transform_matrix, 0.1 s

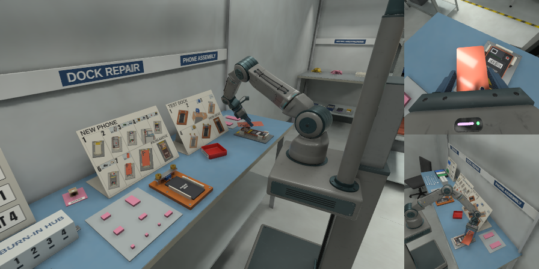R 431 -400 75, -58 -33 -74, -48 88 -1, 75. Camera 47 947 614, 44 -80 -42, -88 -48 -1
matrix: -0.657 -0.479 -0.582 0.431 -0.349 0.878 -0.328 -0.400 0.668 -0.013 -0.744 0.075; gripper: 0.075

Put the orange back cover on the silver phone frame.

matrix: -0.716 -0.310 -0.626 0.419 -0.226 0.951 -0.212 -0.389 0.661 -0.011 -0.751 0.074; gripper: 0.065
